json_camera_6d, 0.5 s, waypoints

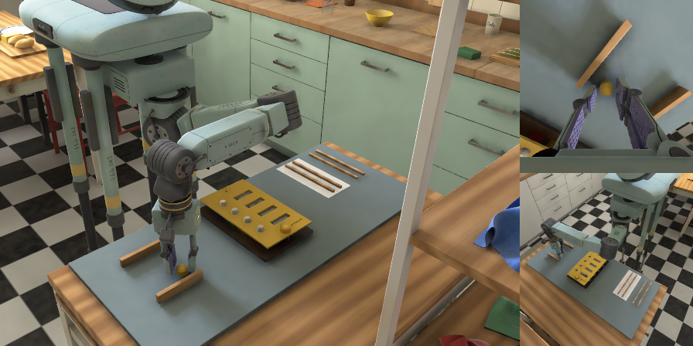R -165 187 1077, -1 85 52, -99 -7 10, 33. Base. Camera 770, 1 -85 -53
{"arm": {"position": [-0.165, 0.187, 1.077], "rotation": [-0.118, 0.520, -0.846, -0.993, -0.068, 0.097], "gripper": 0.033}, "base": [0.000, 0.000, 0.000]}

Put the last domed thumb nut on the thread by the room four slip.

{"arm": {"position": [-0.165, 0.194, 1.082], "rotation": [-0.123, 0.524, -0.843, -0.992, -0.071, 0.101], "gripper": 0.014}, "base": [0.000, 0.000, 0.000]}
